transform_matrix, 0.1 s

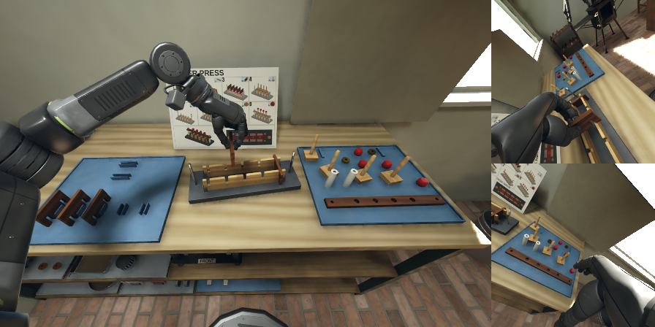R 370 -435 259, 0 0 -100, 100 0 0, 96, tips 15 -12 123, 21 106 124, 4 106 125, -13 107 122, -28 104 102. L 524 87 186, -1 0 -100, -22 98 0, 3, tips 16 -38 125, 24 -56 125, 7 -56 125, -10 -42 56, -22 -42 51. Base. Head 6 37. Camera 153 7 497, 69 8 -72, 10 -99 -2
right matrix: 0.000 1.000 -0.002 0.370 1.000 0.000 0.002 -0.435 0.002 -0.002 -1.000 0.259; gripper: 0.096; thumb: 0.015 -0.012 0.123; index: 0.021 0.106 0.124; middle: 0.004 0.106 0.125; ring: -0.013 0.107 0.122; little: -0.028 0.104 0.102
left matrix: -0.975 -0.222 -0.015 0.524 -0.222 0.975 -0.002 0.087 0.015 0.002 -1.000 0.186; gripper: 0.003; thumb: 0.016 -0.038 0.125; index: 0.024 -0.056 0.125; middle: 0.007 -0.056 0.125; ring: -0.010 -0.042 0.056; little: -0.022 -0.042 0.051
base: 0.000 0.000 0.000
head: 0.100 0.648

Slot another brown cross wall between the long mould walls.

right matrix: 0.000 1.000 -0.002 0.370 1.000 0.000 0.001 -0.435 0.001 -0.002 -1.000 0.259
left matrix: -0.970 -0.241 -0.016 0.543 -0.241 0.971 0.000 0.037 0.015 0.004 -1.000 0.178; gripper: 0.000; thumb: 0.017 -0.053 0.119; index: 0.023 -0.050 0.123; middle: 0.006 -0.049 0.122; ring: -0.010 -0.042 0.057; little: -0.021 -0.042 0.050
